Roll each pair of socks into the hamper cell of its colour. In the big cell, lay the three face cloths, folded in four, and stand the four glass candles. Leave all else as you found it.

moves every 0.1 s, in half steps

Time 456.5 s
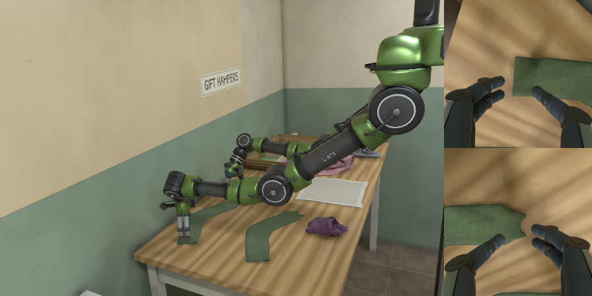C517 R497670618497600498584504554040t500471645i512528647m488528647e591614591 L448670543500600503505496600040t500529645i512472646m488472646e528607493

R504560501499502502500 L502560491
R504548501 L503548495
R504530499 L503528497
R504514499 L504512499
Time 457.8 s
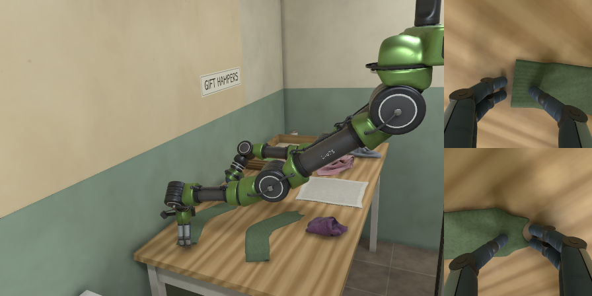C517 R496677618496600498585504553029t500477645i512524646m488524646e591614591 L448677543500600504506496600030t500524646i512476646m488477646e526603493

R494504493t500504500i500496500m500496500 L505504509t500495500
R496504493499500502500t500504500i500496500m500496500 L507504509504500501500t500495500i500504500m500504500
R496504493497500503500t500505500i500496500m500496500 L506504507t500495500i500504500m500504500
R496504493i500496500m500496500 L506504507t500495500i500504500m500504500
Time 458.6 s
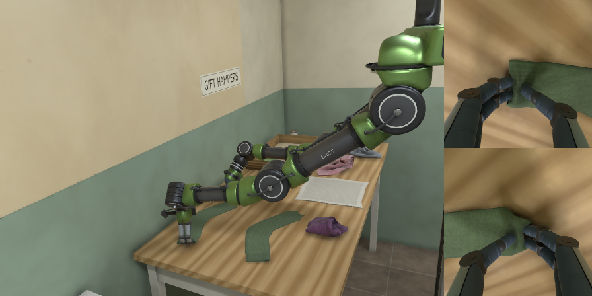C517 R494677617493600496585508553011t500488646i512516647m488516647e591614591 L448677545500600508506492599011t500513646i512485647m488485647e526603493

R494506493495500505500t500506500i500495500m500495500 L504506507508500500500t500495500i500505500m500505500
R496506495495498505500t500505500i500495500m500495500 L504506507508500500500t500495500i500505500m500505500
R497504497495498505500t500505500i500495500 Lt500495500i500504500
Rt500505500i500495500m500496500 Lt500495500i500504500m500504500
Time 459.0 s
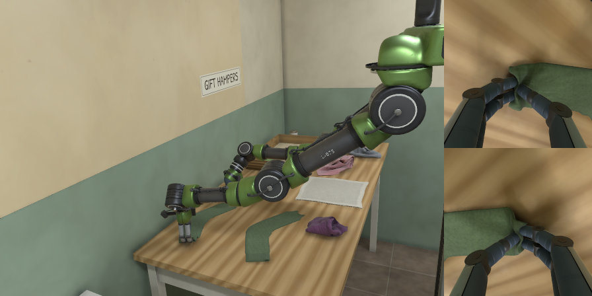C517 R493677616490599494584512553000t500493646i512510647m488511646e591614591 L448677547500599512506488599000t500507646i512490646m488490646e526603493

Rt500505500i500495500m500496500 Lt500495500i500504500m500504500
Rt500501500i500495500m500495500 Lt500499500i500505500m500504500
Ri500494500m500495500 L506506498i500505500m500505500
Ri500493499m500494499 Li500506500m500506500
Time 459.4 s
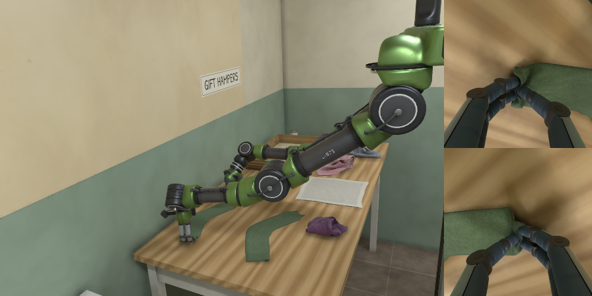C517 R493677616489599493584513553000t500493647i512508648m488509647e591614592 L448677547500599512506488599000t500507646i512493647m488493647e526603493

Ri500493499m500493499 Li500506500m500506500
Ri500493499m500493499 Lt500499499i500507499m500506499
Rm500493499 Lt500493497i500505498m500505498
Rt500508496i500494497m500495497 Lt500484493i500511495m500511495
Rt500517492i500488494m500489494 Lt500477488i500516491m500516491
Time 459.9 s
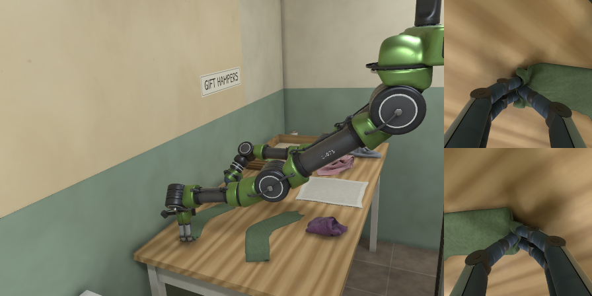C517 R493677616489599493584513553000t500491647i512505648m488506648e591614592 L448677547500599512506488599000t500508646i512496647m488495647e526603493

Rt500524487i500482491m500483491 Lt500476487i500517491m500517491
Rt500525486i500481490m500482491 Li500517491
hold
hold
R509494495 L511496495
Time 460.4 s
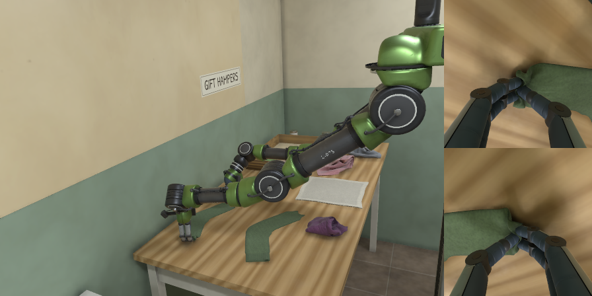C517 R493677616489599493584513553000t500493646i512505647m488505647e591614592 L448677547500599513506487599000t500507646i512496647m488495647e526603493

R516484491 L518484491
R527466486 L527466486
R538450479 L536450481
R549448474 L549448474
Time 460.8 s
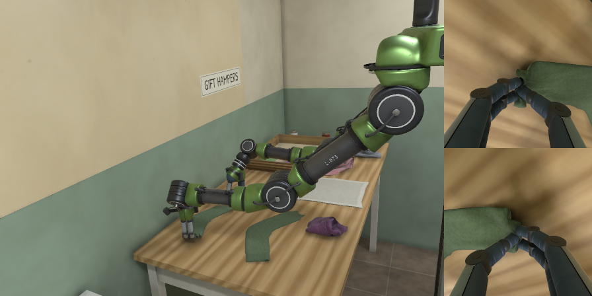C517 R497672614489599493584513553000t500493646i512505647m488505647e595619590 L452672545500599512506488599000t500507646i512496647m488495647e531611491

R557454467 L558454469
R563466466 L563466466
R565474465 L567474465
R567480465 L569480464
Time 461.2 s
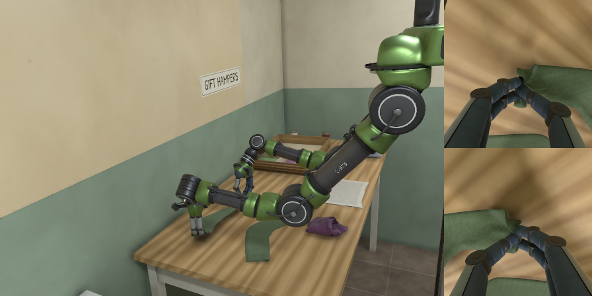C517 R506667609489599494584513553000t500493646i512505647m488505647e603626585 L462667539500599512506488599000t500507646i512496647m488495647e541621486

R568484462 L569482464
R570488462 L569486464
R570492462 L570492462
R570494462 L570496462
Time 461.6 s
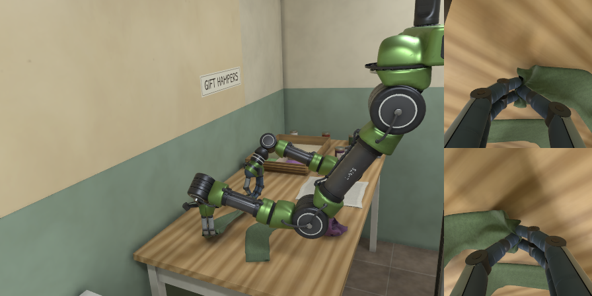C517 R517665602489599494584513553000t500493646i512505647m488505647e613633580 L472665533500599512506488599000t500507646i512496647m488495647e550629482

R570498462 L570498462
R570498462 L568498462
R569500464 L569498464
R568500462 L569500464
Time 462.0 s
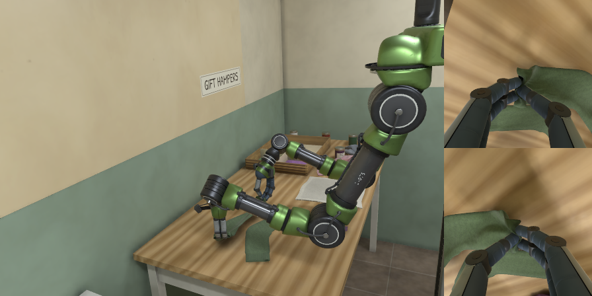C517 R528665596489599494584513553000t500493646i512505647m488505647e622637575 L483665527500599512506488599000t500507646i512496647m488495647e560634478

R568500462 L571500464
R570502462 L570502462
R570504462 L570504462
R570510462 L568510462
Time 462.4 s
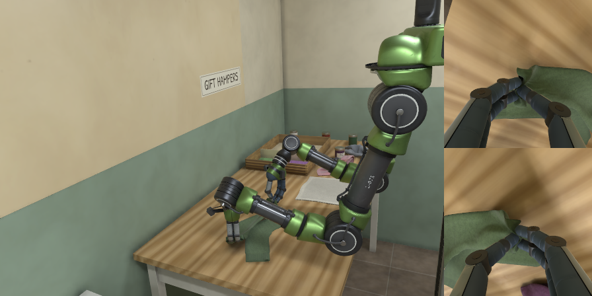C517 R538665590489599494584513553000t500493646i512505647m488505647e633641571 L494666521500599512506488599000t500507646i512496647m488495647e570639474

R568514462 L567514465
R567520465 L565522465
R563526466 L565526465
R561534466 L561534466
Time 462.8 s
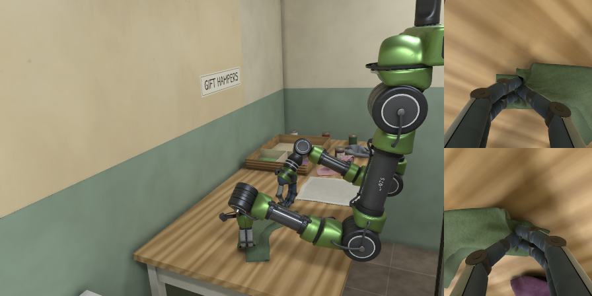C517 R549669584489599493584513553000t500493646i512505647m488505647e644643566 L504669516500599512506488599000t500507646i512496647m488495647e581642470

R556538470 L558538469
R547538474 L547538474
R536532481 L536534481
R521522488 L522522490
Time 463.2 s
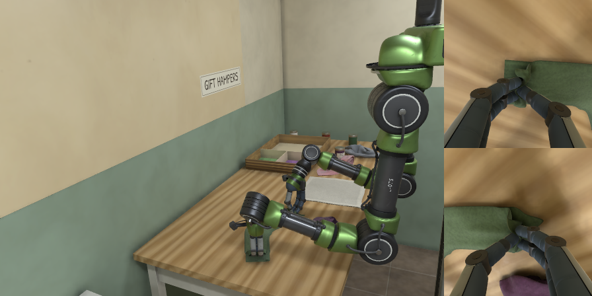C517 R556675580489599493584513553000t500493646i512505647m488505647e653643561 L511675512500599512506488599000t500507646i512496647m488495647e590643467

hold
R505504496
hold
hold
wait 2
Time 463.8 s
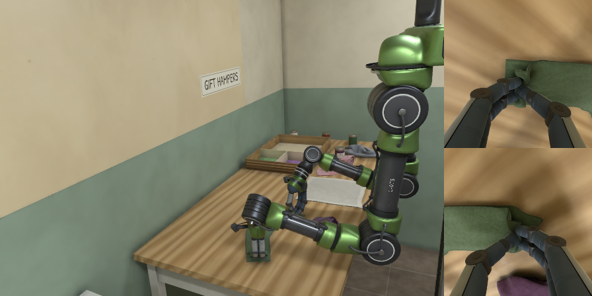C517 R557676580489599493584513553000t500493646i512505647m488505647e655643561 L512676511501599512506488599000t500507646i512496647m488495647e592643467

hold
hold
R499500498 L499500498
hold
hold
L502500499
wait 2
Rt500520489i500485492m500486493 Lt500481490i500513493m500514493
Rt500503496i500501497m500502498 Lt500498496i500497497m500498497
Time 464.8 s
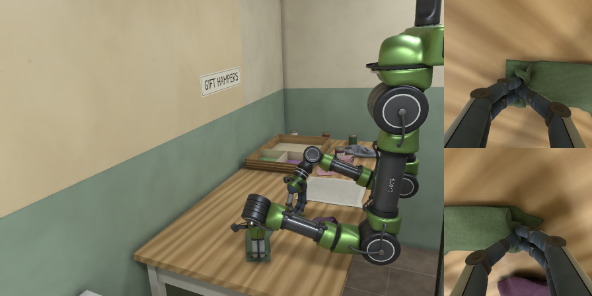C517 R556676580489599493584513553000t500493646i512505647m488505647e655643561 L512676511501599512506488599000t500507646i512496647m488495647e592643467

Rt500483499i500517499m500518499 Lt500518500i500480500m500482500
Rt500476500i500524500m500522500 Lt500525500i500475500m500477500
Rt500475501i500524501m500524501 Lt500524501i500476501m500477501
Rt500487500i500514500m500513500 Lt500512500i500487500m500487500
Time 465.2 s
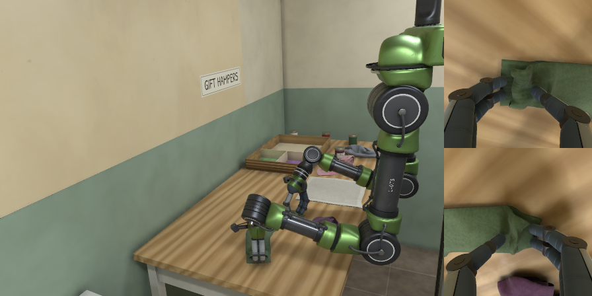C517 R556676580489599493584513553041t500470646i512528647m488528647e655643561 L512676511501599512506488599040t500530645i512473646m488473646e592643467

Rt500496500m500506500 Li500493500m500493500
Ri500501500m500501500 Lm500496500
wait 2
R502500501501500498500 L501500498498500501500
R504500501504500493500 L501500496494500500500
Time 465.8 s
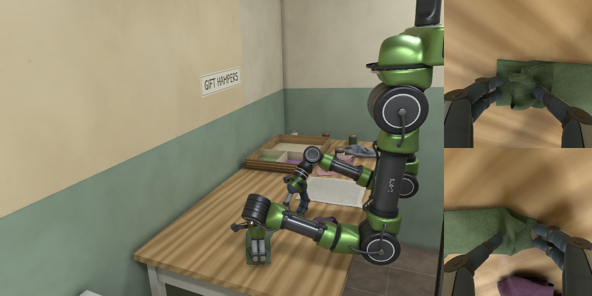C517 R556676580490599493584512553045t500468645i512531647m488531647e655643561 L512676511501599512506488599046t500532645i512469646m488469646e592643467

R507500502507500490500 L501500496488500501500i500499501m500498501
R507500502509502487500 L500500494485500500500
R507500502509500487500 L502500493484500500500m500499501
R505498503508500485500 L502500493484500500500
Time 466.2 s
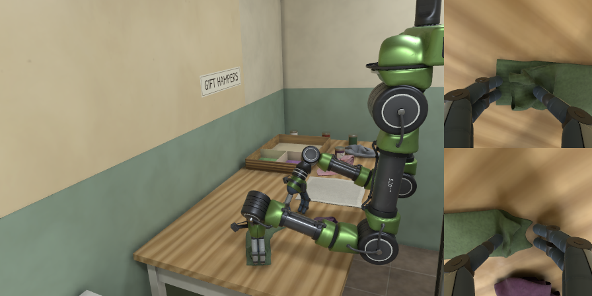C517 R557676580496600497585505553045t500468646i512531647m488531647e653643562 L512676510500600505506495600047t500532645i512469647m488468647e591643468

R505498505510500485500 L502500493482500501500
R507498504510500485500 L500500494482500501500i500501500m500501500
R507498504511500487500 L500498494482500501500
R507498502511500487500 L500496494484500500500m500502499
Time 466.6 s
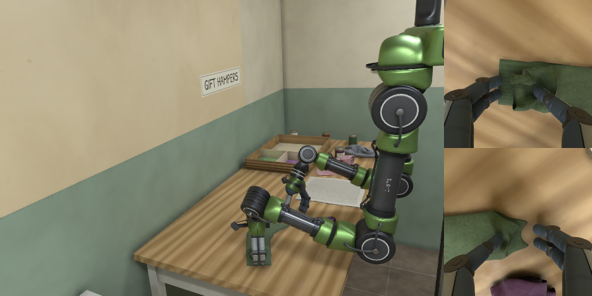C517 R558676581504600503584495553045t500468646i512531647m488531647e650643563 L512676509500600495506505600047t500532645i512469647m488468647e590643468

R507498502508500485500 L502496493484500500500t500499500
R507496502508500485500 L502496493482500501500
R507496502508500485500 L502496493482500501500
R507494502510500485500 L500496494482500501500t500498500
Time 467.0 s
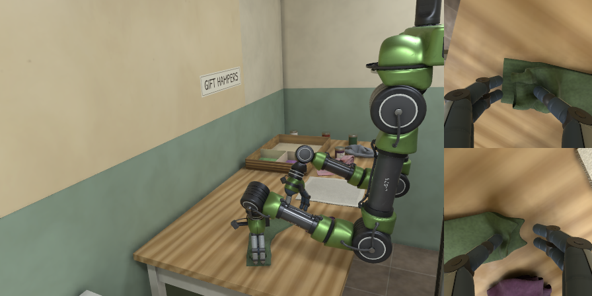C517 R559676582512599507584486553046t500468646i512531647m488531647e647643563 L512676508499599486506514599046t500533645i512469647m488470646e588643469

R507494502510500485500 L500496494482500501500
R507494502510500485500 L500496494482500501500
R505496503509500487500t500501500 L500496494486500502500
hold
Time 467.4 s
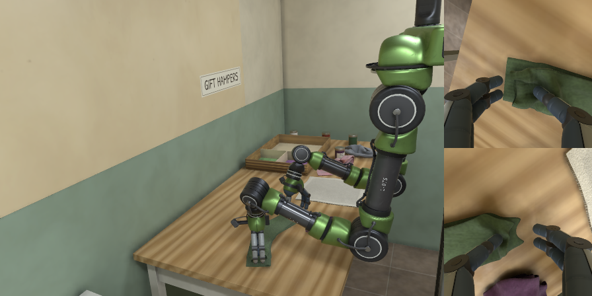C517 R560675582520597513582477552046t500468646i512531647m488531647e643643564 L511675507499597476506524597045t500532645i512469647m488470646e587643470

hold
hold
L502498499498500501500t500499501
Rt500502500
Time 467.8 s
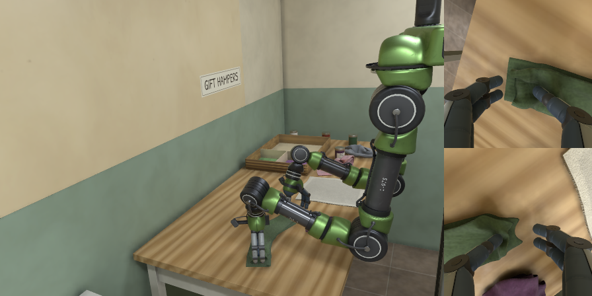C517 R560675582522597514582474552046t500468646i512531647m488531647e643643564 L511675506498597475506525597045t500531645i512469647m488470646e587643471

hold
R502488499499500502500t500492500i500509500m500509500 L502492499502500499500t500502500i500498499m500497500
R502470501497502505500t500481499i500517500m500517500 L502476501504502499500t500503500
R502440508494502510500t500469498i500524500m500524500 L503452503510506499500t500503500
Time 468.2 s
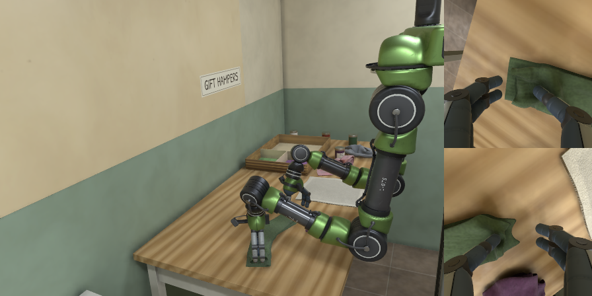C517 R560673582521597513582476552060t500461646i512538647m488538647e643643564 L511674507499597475506525597047t500532646i512468646m488468646e586643471

R501412518492502515500t500477499i500520500m500520500 L505426509516508500500i500499500
R496396537488504518500t500489500 L512418521518512499500t500501499
R491396557488508518500t500499501 L522426540518518497500
R486402577490510517500 L533444559515524496500
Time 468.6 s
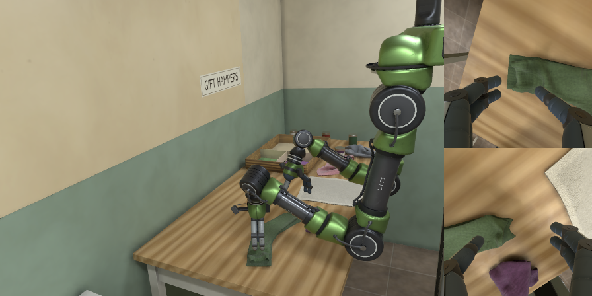C517 R559659587512599507585486551100t500440645i512557647m488557647e639642566 L513662510498599484512516598050t500534645i512467646m488467646e584642472

R482410590490512517500 L542462575513530496500
R482416599492514517500 L548472584513532496500
R481418601492514517500 L552480589512532497500
R481420601494514516500 L554484591511532495500
